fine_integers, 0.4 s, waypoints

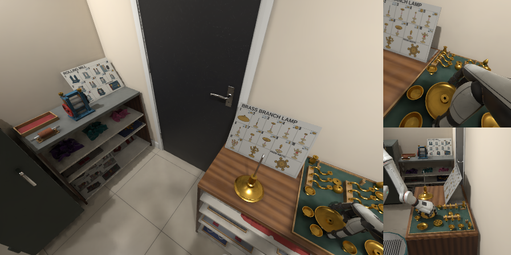R 570 -175 807, 2 37 -93, 100 -5 0, 81, tips 21 -4 177, 21 135 180, 9 62 91, -14 59 82, -31 58 74. Base. Camera 12 200 1591, 63 40 -66, 53 -85 0
56954,-17467,80653,-20660,-19664,-4025,8103,2145,-369,17750,2130,13502,17996,896,6227,9130,-1398,5875,8156,-3067,5820,7378,0,0,0

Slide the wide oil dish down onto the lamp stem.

56954,-17488,80931,-20663,-19626,-4087,6655,2124,999,17916,2236,12329,18189,897,6450,8877,-1495,6087,7905,-3033,5846,7301,0,-3,3
